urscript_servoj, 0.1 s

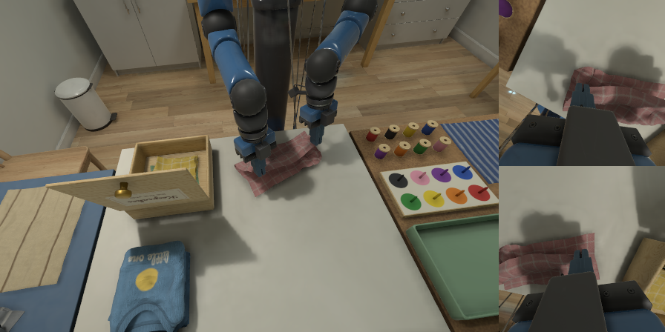R joints -8 -1 96 3 -84 -17, 464 -150 78, 17 8 -98, 42 -91 0, 2. L joints -37 -5 100 -10 -90 61, 378 38 78, 17 8 -98, 42 -91 0, 2. Torso joints 788. Base. Camera 826 -203 609, -58 4 -81, 13 99 -4
servoj([-0.1397, -0.0210, 1.6728, 0.0525, -1.4692, -0.2953]) # right
rq_move(249) # right
servoj([-0.6453, -0.0865, 1.7410, -0.1677, -1.5634, 1.0692]) # left
rq_move(250) # left
set_torso([0.788])
set_base([0.000, 0.000, 0.0000])

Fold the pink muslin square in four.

servoj([-0.1543, 0.0243, 1.5530, 0.0401, -1.4087, -0.2835]) # right
rq_move(242) # right
servoj([-0.6024, -0.0608, 1.6435, -0.1525, -1.4942, 1.0367]) # left
rq_move(247) # left
set_base([0.000, 0.000, -0.0001])
